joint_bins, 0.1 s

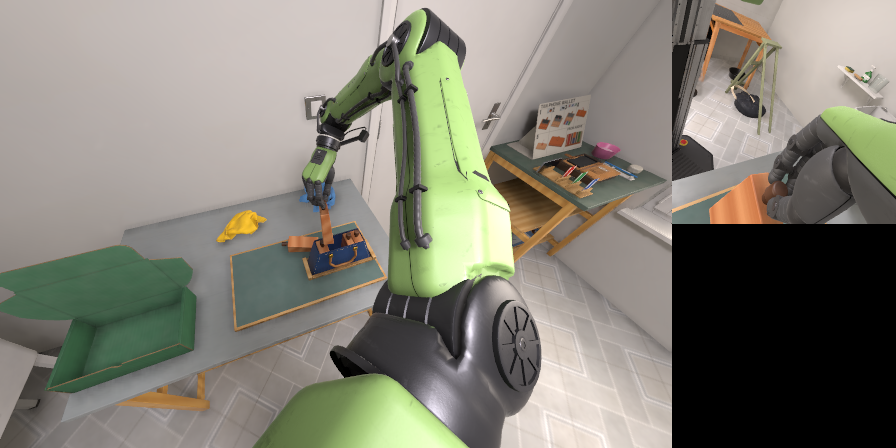R joints -50 132 75 79 50, 434 -381 335, -11 10 -99, -16 98 12, 7, tips 15 35 124, 25 59 125, 6 55 125, -10 43 55. Torso joints 809. Base. Head -49 49. Camera 101 -59 762, 44 -50 -75, -75 -66 0

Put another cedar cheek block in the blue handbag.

124 129 120 137 122 0 128 128 128 128 128 128 128 128 128 128 128 128 128 128 128 128 128 128
